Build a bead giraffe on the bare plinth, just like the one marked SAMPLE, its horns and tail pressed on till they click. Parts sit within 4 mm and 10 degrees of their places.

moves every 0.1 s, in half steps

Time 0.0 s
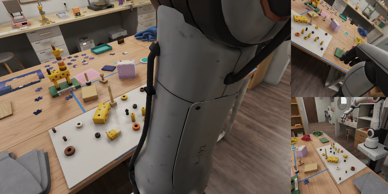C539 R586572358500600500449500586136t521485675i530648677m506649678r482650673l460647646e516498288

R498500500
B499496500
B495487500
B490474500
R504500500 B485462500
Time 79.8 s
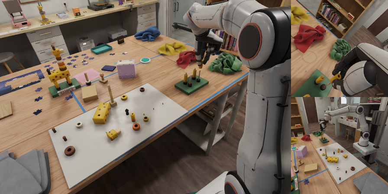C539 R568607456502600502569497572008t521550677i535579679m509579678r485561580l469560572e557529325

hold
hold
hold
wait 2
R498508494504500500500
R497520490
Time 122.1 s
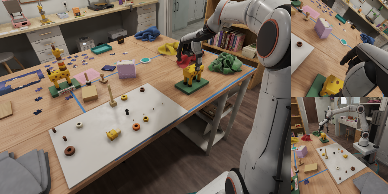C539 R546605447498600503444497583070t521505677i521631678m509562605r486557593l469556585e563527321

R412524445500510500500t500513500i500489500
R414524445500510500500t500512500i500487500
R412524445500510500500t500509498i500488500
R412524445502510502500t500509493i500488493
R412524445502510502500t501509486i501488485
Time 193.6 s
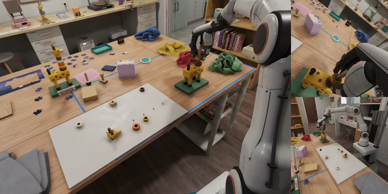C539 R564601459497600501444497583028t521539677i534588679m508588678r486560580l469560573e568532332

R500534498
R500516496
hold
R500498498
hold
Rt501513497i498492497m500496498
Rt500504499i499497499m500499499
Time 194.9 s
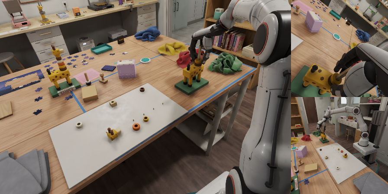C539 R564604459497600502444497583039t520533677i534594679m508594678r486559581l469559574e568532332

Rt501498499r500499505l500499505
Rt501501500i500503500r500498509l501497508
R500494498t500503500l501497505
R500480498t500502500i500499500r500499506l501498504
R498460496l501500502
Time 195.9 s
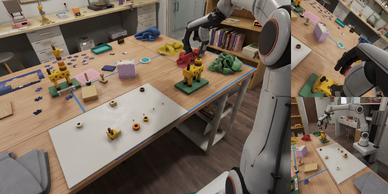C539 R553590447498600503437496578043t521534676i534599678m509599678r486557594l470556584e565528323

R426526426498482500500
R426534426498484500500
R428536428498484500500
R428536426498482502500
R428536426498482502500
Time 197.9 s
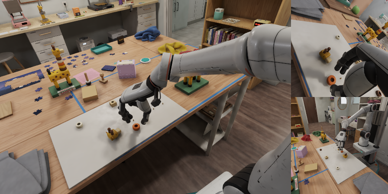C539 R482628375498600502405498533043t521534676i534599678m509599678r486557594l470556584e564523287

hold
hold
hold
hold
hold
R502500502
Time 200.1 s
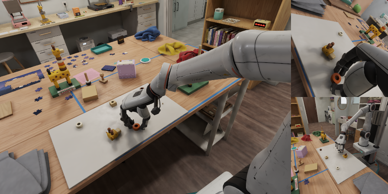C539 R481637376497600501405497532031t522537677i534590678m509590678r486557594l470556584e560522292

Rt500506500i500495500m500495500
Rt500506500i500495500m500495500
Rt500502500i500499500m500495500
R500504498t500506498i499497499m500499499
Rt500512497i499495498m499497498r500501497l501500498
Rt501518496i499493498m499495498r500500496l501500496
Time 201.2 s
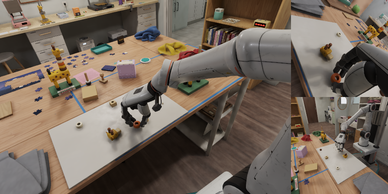C539 R483633378497600502406496533024t521541677i534588678m509586678r487557586l471557577e561522290

R562452557500510500500
R569450566500512500500r499501496l500501497
R573448570500514498500
R573448570498512498500r500501497l500501497
R573448570498512498500
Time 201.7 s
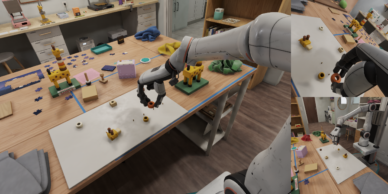C539 R501620395496600502410495543024t521541677i535587678m509586678r486558581l469559573e561522291

R575448570500514498500r500502499l500501499
R575448568500514498500
R573446568500512498500
R573446570500512498500r499502499
R573448568500514498500
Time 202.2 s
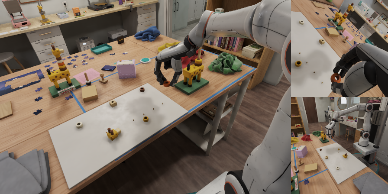C539 R520605415496600502416495554024t521541677i535588678m509586678r486560580l469560572e560523299

R573448568500514498500
R571448568502512498500
R571448568502512498500
R571448566500512498500
R573448568500514498500
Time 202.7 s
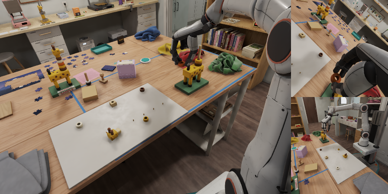C539 R539591434496600502423496563024t521541677i535587678m509586678r485561579l469560572e562525313

R571450568500514498500
R569448566502512498500
R571448566502512498500
R567452564502512500500
R561462559502512500500t503516496i497489497
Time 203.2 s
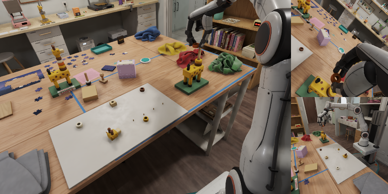C539 R557579451497600502430496571024t521541677i535587678m509586678r485561579l469560572e568531331

R543492540502508498500
R522518520502504498500
R504520504
hold
R498498498
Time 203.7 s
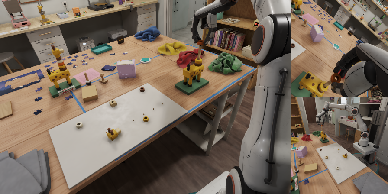C539 R565579459497600503434496575024t522541677i534588679m509586678r485561579l469560572e570535336

hold
hold
R500506498
R502514498
R502522498
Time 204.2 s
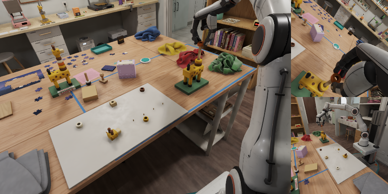C539 R565581459497600503433496575024t522541677i534588679m509586678r485561579l469560572e570534336

R500528498
R498540498
R498552498
R500558498
R500556498
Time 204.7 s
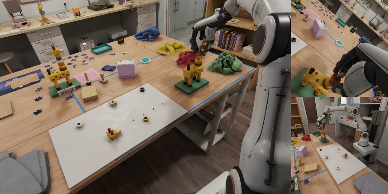C539 R565593459497600503433496575024t522541677i534588679m509586678r485561579l469560572e570534335

R500542498
R500528498
R500512498
hold
hold
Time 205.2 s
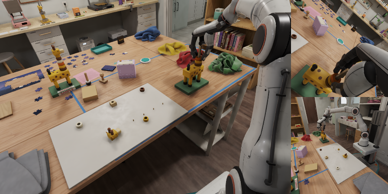C539 R565600459497600503433496575024t522541677i534588679m509586678r485561579l469560572e570534335

hold
hold
R500498496
R498498496
R498496496t501515496m500494498
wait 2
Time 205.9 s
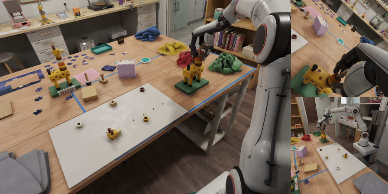C539 R565600459497600503433496575024t521541677i534587679m509586678r485561579l469560572e570533334

hold
Rt501508498i499494498m500497499
Rt501500500i500501500m500499500
Rt500499500m500501500
Rt500499500i500502500m500502500
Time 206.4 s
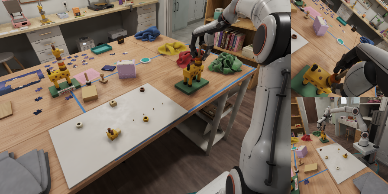C539 R565600459497600503433496575028t521539677i534589679m509587678r485561579l469560572e570533334

Rt500499500i500502500m500503500
Rt500498500i500503500m500503500
Rt500494500i500508500m500509500r500498505l501497503
Rt500496500l500498504
Rt500499500r500497509l501497508
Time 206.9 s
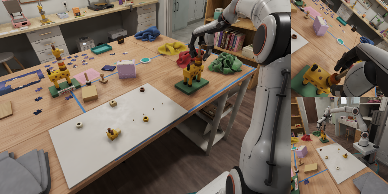C539 R565600459497600503433496575042t521534677i534597679m509597678r485559584l469557576e570533334

Rt500502500i500501500r500499506l501499505
R500488498r500500505
R500472498r500500503l501500502
R487452491r500500503l500500502
R465438481r500500503l500500502
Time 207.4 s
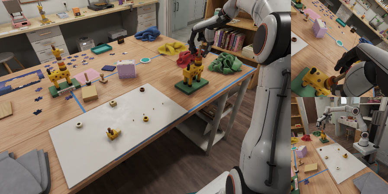C539 R563593458497600503434496575040t521536677i534598679m509597678r486558592l469556582e569533334

R440446469r500499502l500500502
R421480458l501500502
R406508452r500499501
R406518452
R407520452l500499501
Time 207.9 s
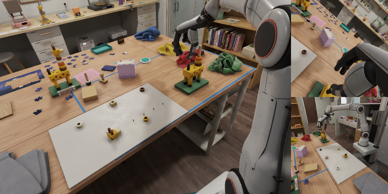C539 R542591448498600503434496575040t521536677i534598679m509597678r486557594l470556584e562527321

R407522452
R406524450
R406524450l501500500
R406524452
R407524452498500502500
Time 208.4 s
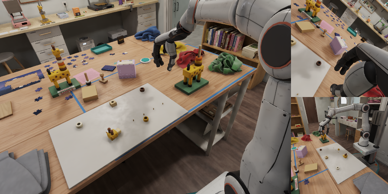C539 R514598433498600503434497575040t521536677i534598679m509597678r486557594l470555585e558524309

R406524452
R406524452
R407522452
R407524452
R407524452
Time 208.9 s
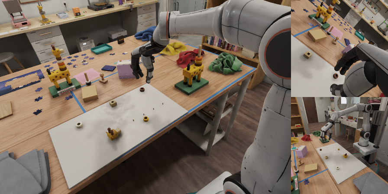C539 R489606420499600502434497575040t521536677i534598679m509597678r486557594l470555585e556523304

R409522453
R407522452
R406524452
R407524452
R409524453
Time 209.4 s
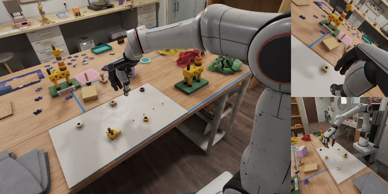C539 R463612407499600503434497575040t521536677i534598679m509597678r486557594l470555585e552523304

R407526452
R407524454
R406524452
R409522453
R407524452
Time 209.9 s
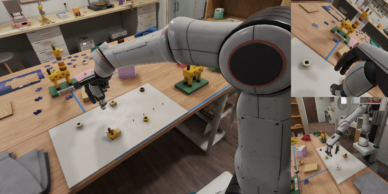C539 R438619394499600503434497575040t521536677i534598679m509597678r486557594l470555585e542526308

R407524452
R409524453
R413522455
R431522464
R460524479
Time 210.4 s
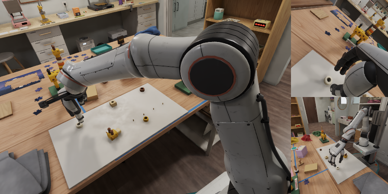C539 R415626383499600503434497575040t521536677i534598679m509597678r486557594l470555585e528530311

R483520489
R496508498
hold
hold
hold
hold
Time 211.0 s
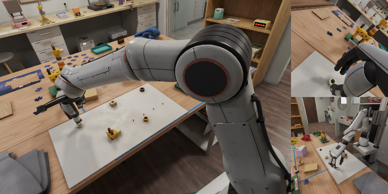C539 R414629382498600503434497575040t521536677i534598679m509597678r486557594l470555585e526531311

hold
R504496500
hold
R504498500
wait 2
R504514502498500500500
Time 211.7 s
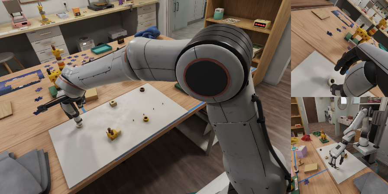C539 R414629382498600503434496575040t521536677i534598679m509597678r486557594l470555585e527531311

R504532502
R504542502
R504536500
R504520500
hold
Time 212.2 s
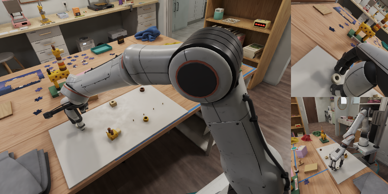C539 R414637383498600502434497575040t521535677i534598679m509597678r486557594l470555585e524533313

R502500500
Ri500499499
Rt501505500i500494500m500497500
Rt500507500i500493500m500495500
Ri500494500m500495500
Rt500507499i500493499m500495499
Rt500506500i500493500m500495500
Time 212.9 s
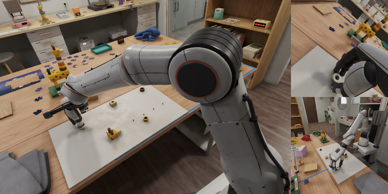C539 R414637383498600502434498575026t521542677i534588678m509590678r486557594l470555585e524533313

Rt500501500i500499500m500495500
Rm500496500
Rm500495500
Rt501507498i499495499m500499499
Rt501513497i499492498m500497498r500501497l500501497
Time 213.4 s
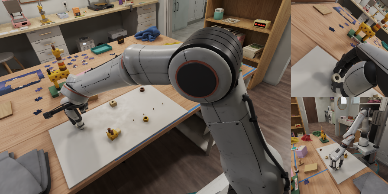C539 R414637383498600502434497575023t521542677i534588678m509587678r486557594l470555585e524533313

Rt501518495i498491497m500495497r500500496l501500496
Rt501518495i498491497m500494497r500500496l501501496
R502498500r500500496l501501496
R504488500t502517496r500500496l501501496
R510476503r500501496
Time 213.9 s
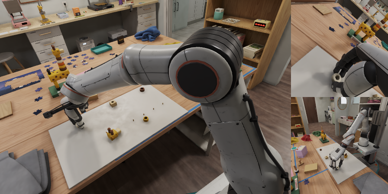C539 R415636383498600502434497575022t521544677i534587678m509587677r486557587l470557578e524533313

R533466515r500501496l500501497
R558466527
R577466536500502502500r500501496l500501497
R589464543
R597462546500502500500r500501497l500501497
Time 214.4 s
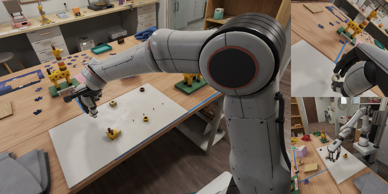C539 R430628391497600502434496575022t521544677i534587678m509587677r486558582l470558574e536528310

R595462546500502498500
R593462546500502498500r499502498l500501499
R593464546500502498500
R595462546500504498500
R595462544
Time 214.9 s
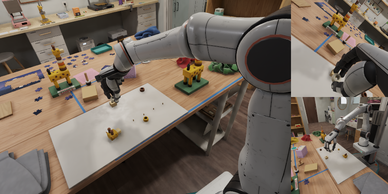C539 R455618404497600503436496577022t521544677i534587678m509587677r486560580l469560572e548524306

R593464544500502498500
R595462546500502498500
R595464546
R593464546500502498500
R595462546500504498500
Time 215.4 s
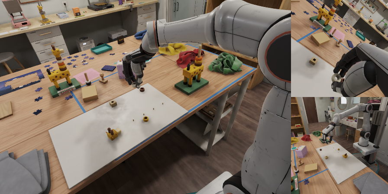C539 R481609416497600503437496578022t521544677i534587678m509587677r486560580l469560572e555523303

R593462544
R595464546500504498500
R593466546
R591464545
R591464543500502498500
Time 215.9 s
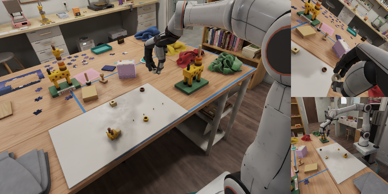C539 R508598430497600503439496579022t521544677i534587678m509587677r486560580l469560572e557523305

R593464546500504498500
R595464546
R593464544500502498500
R593464544500504498500
R593464544
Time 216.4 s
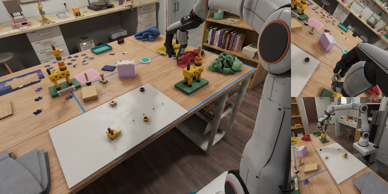C539 R533588443497600503441496581022t521544677i534587678m509587677r486560580l469560572e560525313

R593464546
R591466543500502498500
R593464544500504498500
R589466541
R581470539
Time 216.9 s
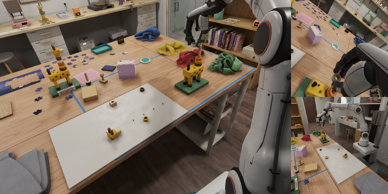C539 R558579455497600503443496582022t521544677i534587678m509587677r486560580l469560572e565530327

R560484527500502500500
R537498517
R513504507
R504500500
hold
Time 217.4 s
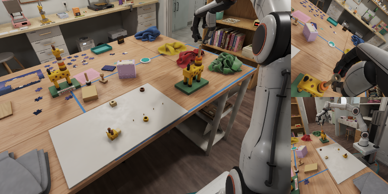C539 R565578459497600502443496582022t521544677i534587678m509587677r486560580l469560572e569533334

hold
hold
R498498498
R496498496
R494498496
hold
